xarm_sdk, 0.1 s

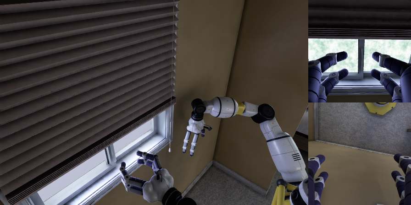R 734 -356 1099, 0 0 -100, 0 100 0, 202, tips 29 -117 235, 29 116 235, -29 116 235, -29 -116 235. L 838 251 1406, 97 -23 0, -23 -97 0, 72, tips 29 49 235, 29 -48 234, -29 -48 234, -29 48 234. Camera 391 727 2170, 46 -71 -54, -85 -53 -2
right.set_servo_cartesian([733.6, -355.9, 1098.6, 180.0, 0.0, 180.0])
right.set_gripper_position(850)
right.move_thumb(29.5, -116.6, 234.7)
right.move_index(29.5, 116.4, 234.7)
right.move_middle(-29.5, 116.4, 234.7)
right.move_ring(-29.5, -116.3, 234.7)
left.set_servo_cartesian([838.0, 251.3, 1406.5, 116.2, -89.9, 50.2])
left.set_gripper_position(302)
left.move_thumb(29.5, 48.8, 234.6)
left.move_index(29.5, -48.4, 234.4)
left.move_middle(-29.5, -48.1, 234.4)
left.move_ring(-29.5, 48.5, 234.4)

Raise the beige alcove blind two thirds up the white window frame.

right.set_servo_cartesian([733.6, -355.9, 1098.5, 180.0, 0.0, 179.9])
left.set_servo_cartesian([845.5, 250.0, 1405.1, 14.8, -89.7, 151.9])
left.move_thumb(29.5, 48.5, 234.0)
left.move_index(29.5, -48.9, 234.4)
left.move_middle(-29.5, -48.6, 234.4)
left.move_ring(-29.5, 49.0, 234.5)
